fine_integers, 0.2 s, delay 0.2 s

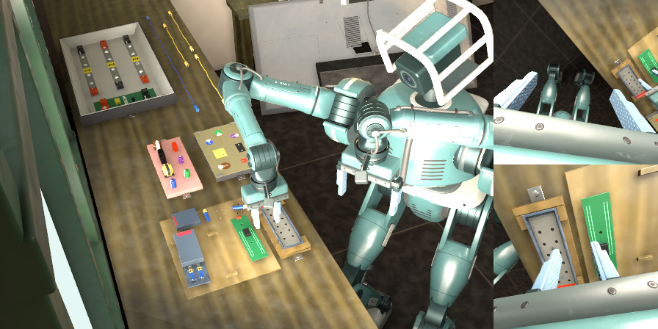R 396 -266 70, 2 3 -100, 82 -57 0, 45. L 416 18 302, 0 0 -100, 0 -100 0, 110. Base. Camera 1337 416 1241, -60 -47 -64, -57 82 -6
39596,-26551,6960,-27701,-14486,-528,4488,41590,1845,30156,31411,30,-14,11000,0,0,0

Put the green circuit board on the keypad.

41664,-31664,5796,-27713,-14745,-40,2512,41591,1854,30160,31414,30,-14,11000,-11,0,0
